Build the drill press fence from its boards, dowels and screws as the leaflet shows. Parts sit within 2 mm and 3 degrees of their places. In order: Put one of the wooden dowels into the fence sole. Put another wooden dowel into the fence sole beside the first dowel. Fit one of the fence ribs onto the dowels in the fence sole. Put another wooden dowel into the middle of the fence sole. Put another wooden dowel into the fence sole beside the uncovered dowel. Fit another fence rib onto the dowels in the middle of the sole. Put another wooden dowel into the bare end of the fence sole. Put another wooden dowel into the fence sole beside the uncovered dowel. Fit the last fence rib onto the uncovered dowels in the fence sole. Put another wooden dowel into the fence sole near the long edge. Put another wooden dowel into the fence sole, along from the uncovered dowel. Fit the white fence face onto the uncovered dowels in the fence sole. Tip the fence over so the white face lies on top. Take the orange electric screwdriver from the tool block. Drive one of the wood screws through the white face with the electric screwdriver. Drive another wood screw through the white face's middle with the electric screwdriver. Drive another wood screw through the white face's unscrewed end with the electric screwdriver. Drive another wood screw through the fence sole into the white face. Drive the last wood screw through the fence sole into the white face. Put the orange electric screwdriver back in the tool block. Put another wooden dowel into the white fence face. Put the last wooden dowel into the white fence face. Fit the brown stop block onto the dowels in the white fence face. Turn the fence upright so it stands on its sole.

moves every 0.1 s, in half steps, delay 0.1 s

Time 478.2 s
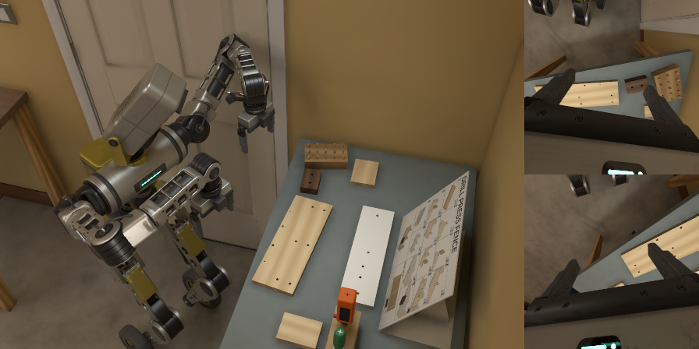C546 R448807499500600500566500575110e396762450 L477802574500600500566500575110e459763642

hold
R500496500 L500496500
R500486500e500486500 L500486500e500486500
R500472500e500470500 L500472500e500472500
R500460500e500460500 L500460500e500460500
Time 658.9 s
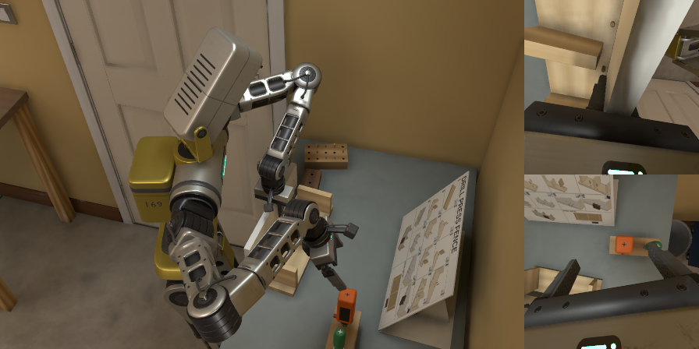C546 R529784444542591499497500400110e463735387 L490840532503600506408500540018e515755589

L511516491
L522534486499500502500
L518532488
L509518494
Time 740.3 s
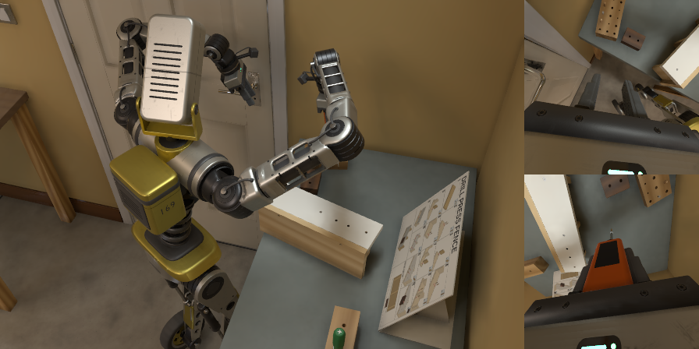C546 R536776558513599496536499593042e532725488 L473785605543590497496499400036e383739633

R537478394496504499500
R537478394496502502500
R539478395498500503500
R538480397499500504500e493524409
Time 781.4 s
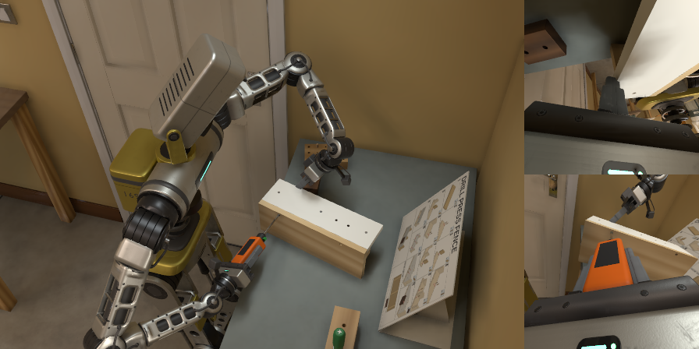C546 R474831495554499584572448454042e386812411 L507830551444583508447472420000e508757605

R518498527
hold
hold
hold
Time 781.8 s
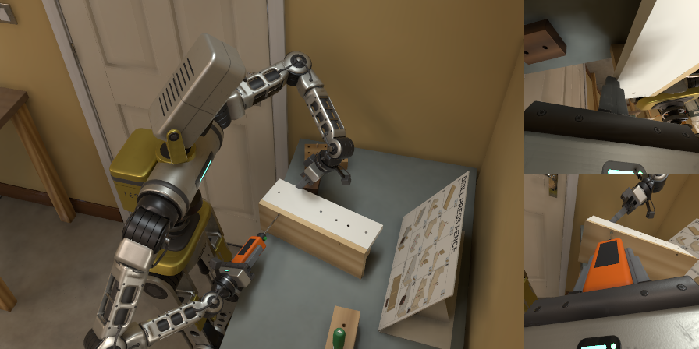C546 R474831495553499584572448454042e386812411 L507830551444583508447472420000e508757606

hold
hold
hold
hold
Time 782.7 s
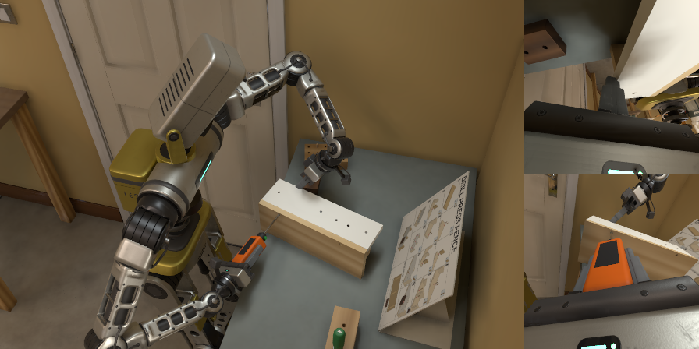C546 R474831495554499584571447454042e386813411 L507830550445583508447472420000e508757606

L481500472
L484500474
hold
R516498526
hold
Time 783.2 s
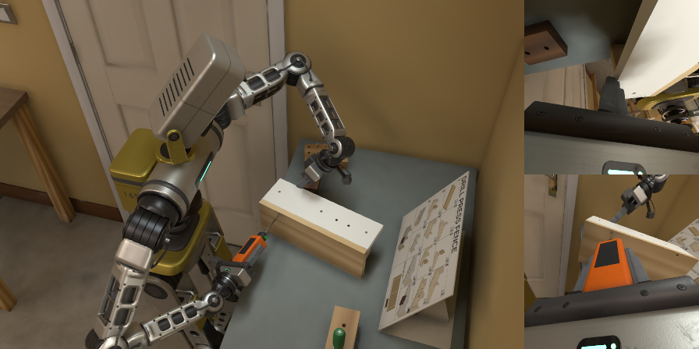C546 R474831496554499584572448454042e387813411 L508830551444583507447471420000e508757606

hold
R512498521 L485500480
R509498516 L489500488
R504498508 L497500498
R500498497 L504498508
R488498479 L512490521
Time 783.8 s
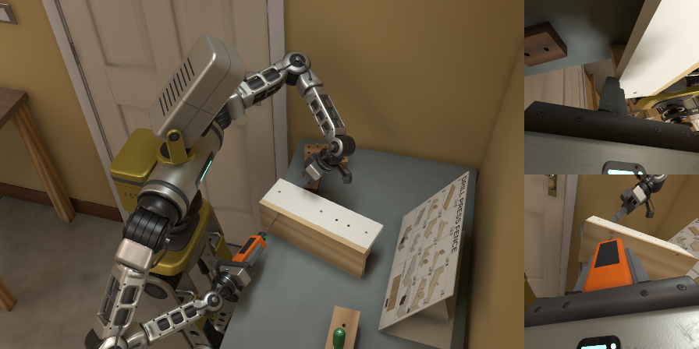C546 R474831496554499584572449453042e386812411 L508830552443582504448468421000e507757608

R478498465 L519482533
R481498475 L514486525
hold
hold
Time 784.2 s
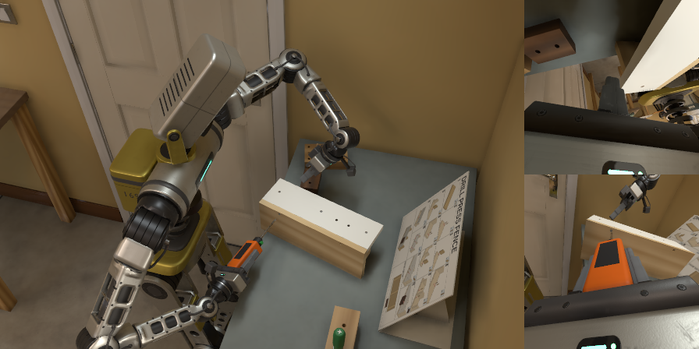C546 R471831491554500584573450453042e382809409 L511828557442581502449466421000e504757610

hold
R500500500
hold
R504492491 L504492498501498496500
R512480476 L510476492502494490500
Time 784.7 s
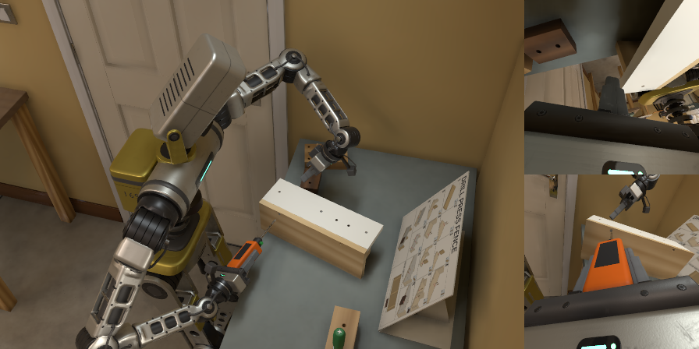C546 R471831490554499584573450453042e382808409 L511827556443582502449466421000e504757611

R520466458 L520454485504490481500
R528450439 L529436479504486473500e490468508
R533440425 L534424475505482469516e488460506
R534438424 L536422476504480466500e488464506
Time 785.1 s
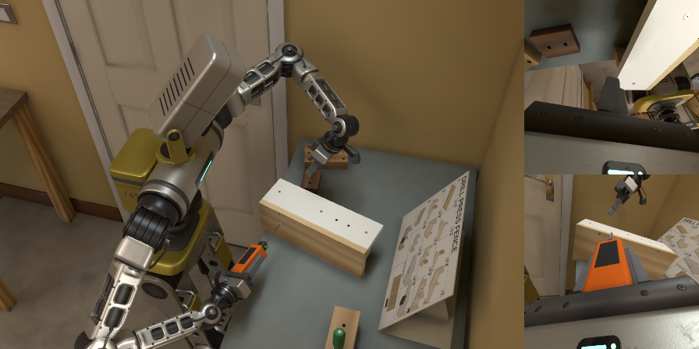C546 R477821478554500584573450453042e385801401 L517815552459591500452478415003e502751612

R535438425 L536420476504480466528e490462500
R537438426 L536420476505480469500e495460494
R535440425 L536420476505482469500e499462487
R535438425 L536418476506482467500e501466488
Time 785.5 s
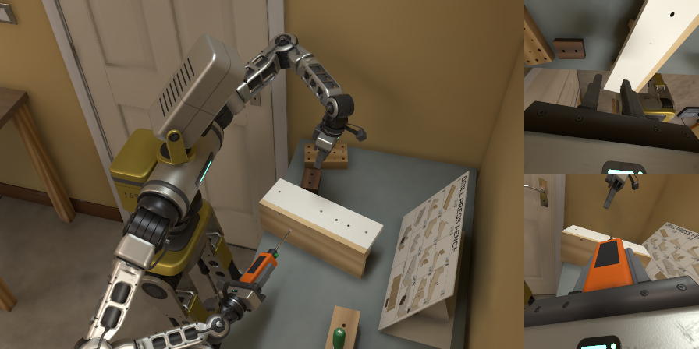C546 R483810464554500584573450453042e387793395 L524800548479598498460490409031e501745612

R531446434 L533428481505482469500e500466486
R525458447 L525444486503486478500
R516472467 L516464491502492487500
R508486486 L508484496
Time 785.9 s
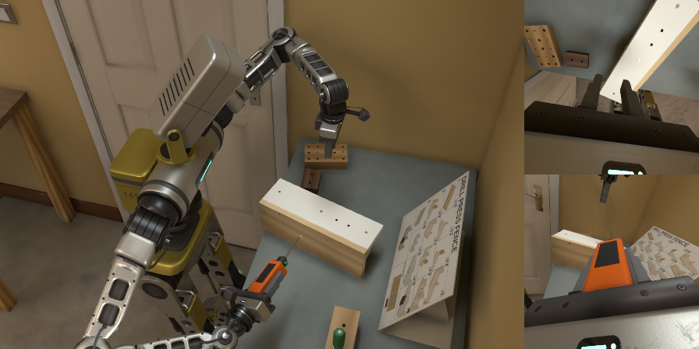C546 R489799451554500584573450453042e390785390 L530786544498600500470500405031e501737609

hold
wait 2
R499500502
hold
R499502502
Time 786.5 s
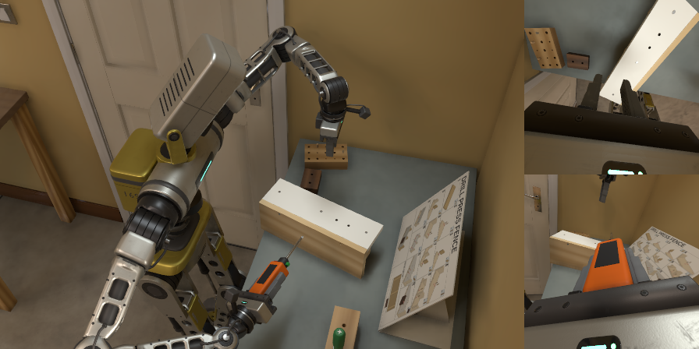C546 R490798450554499584573450453042e390784390 L531785544500600500470500404031e501736609

hold
hold
hold
B500500502
B500500507
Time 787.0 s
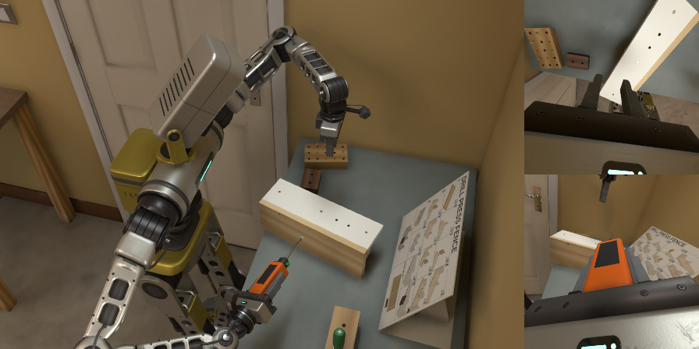C546 R490799450554499584573450453042e390784390 L531785544500600500470500404031e501736609

B500500515
B500500523
R500500503 L499500502 B500500531
B500500539
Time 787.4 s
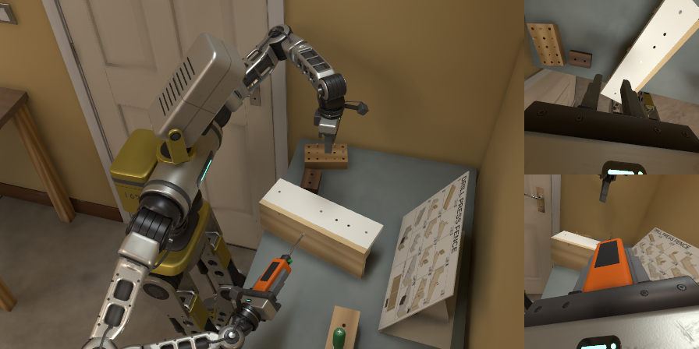C546 R493799454550499587575450457042e398784388 L529785550500600500475500403031e494737614

L499500502 B500500546
B500500553
R502498501 B500500559
B500500564
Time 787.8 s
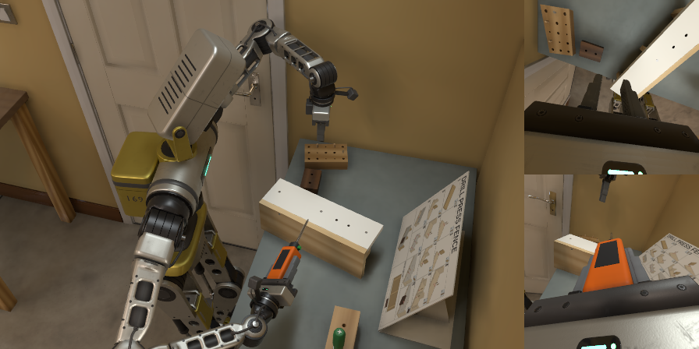C546 R500799465537499593580450468042e418785387 L523785565500600500490500401031e478737624

L499500502 B500500569
B500500574
B500500577
B500500580
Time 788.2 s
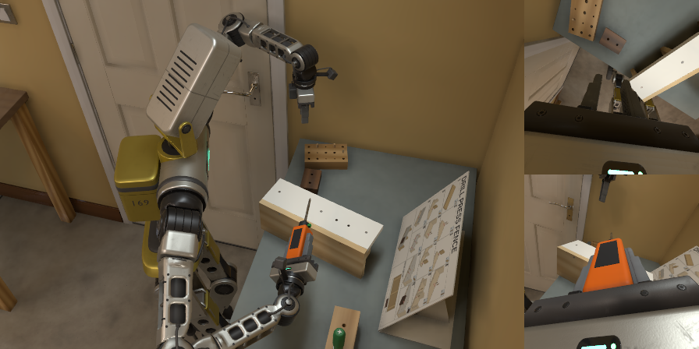C546 R508799481519499598585450483042e438785388 L511785583500600500508500400031e459737632

B500500582
B500500584
R499498502 B500500584
B500500584
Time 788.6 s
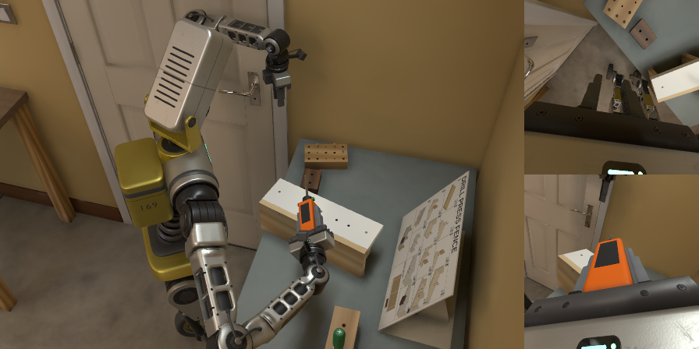C546 R513799503495499600587450504042e468785396 L491785603500600500532500405031e429737638

B500500583
B500500581
B500500579
B500500575
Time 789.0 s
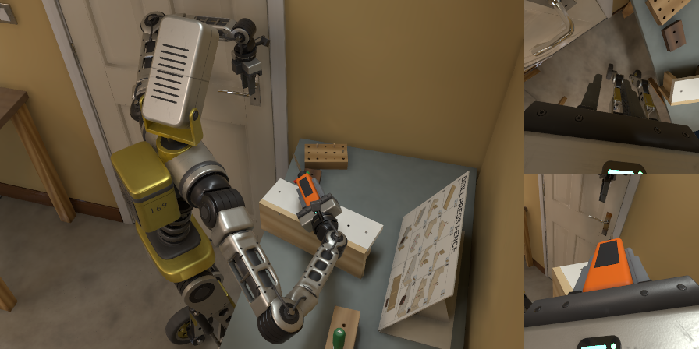C546 R512799527470499596583450525042e495785412 L467785618500600500554500416031e398737637

B500500571
B500500566
R501498498 B500500562
B500500556
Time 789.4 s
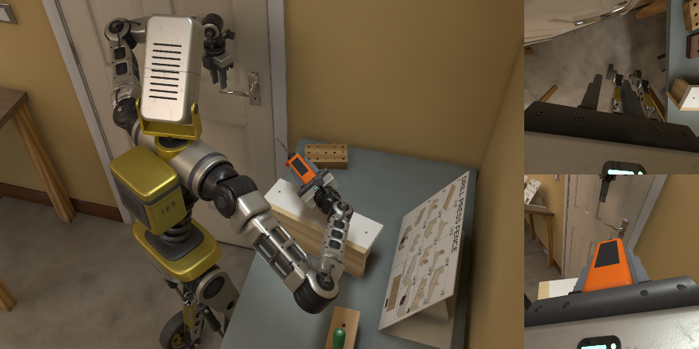C546 R507799547451499587576450542042e515785431 L443785626500600500571500430031e372737629

B500500549
B500500541
R501500498 L503500500 B500500534
B500500527
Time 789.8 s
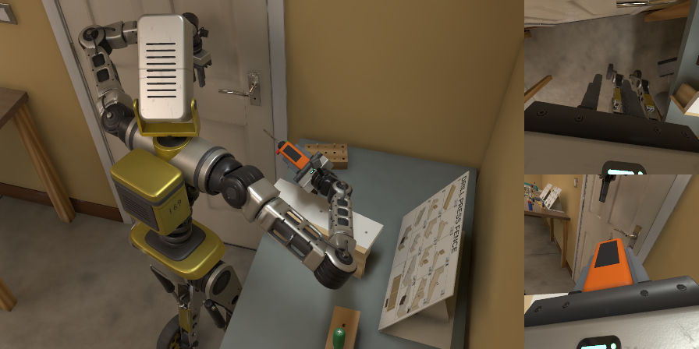C546 R501799559438499579568450553042e526785446 L426785628500600500581500441031e355737621

B500500519
B500500511
R501498498
hold
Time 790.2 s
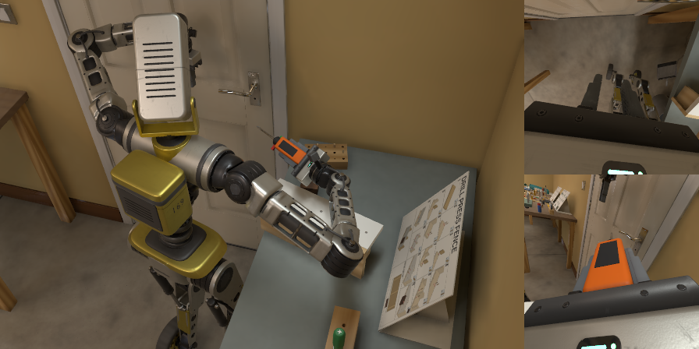C546 R498799564434499575565450557042e530785452 L419785629500600500584500446031e348737617

hold
hold
R508498510495500494500
R520498521488500489500
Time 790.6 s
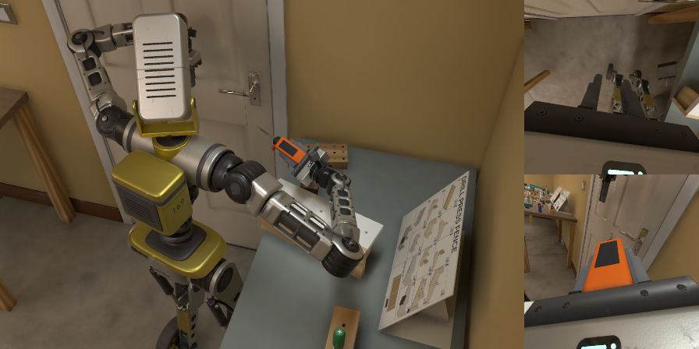C546 R498799564434500575565450558042e531783453 L419785629500600500584500446031e348737617

R532498535480500483500e530474533
R541498543474500477500e529486542
R544494545474500474500e527496546
R543494543474500477500e525500552
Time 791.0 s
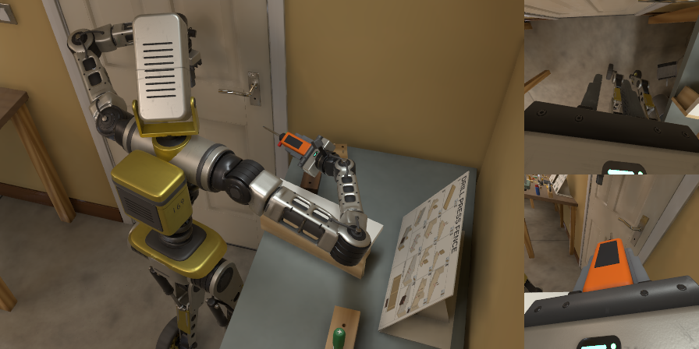C546 R506799572435521572557451566042e537780461 L419785629500600500584500446031e348737617

R542494541474502477500e522510557
R545492544476502476500e520512565
R548492546474502474500
R548492546471500475500
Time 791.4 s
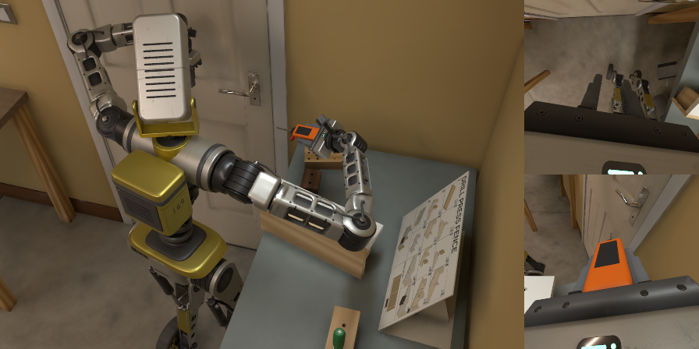C546 R513798580440543567550455574042e541782471 L419785629500600500584500446031e348737617

R548492546471500475500
R547492545474500474500
R548492543474500474500
R548492543472500473500
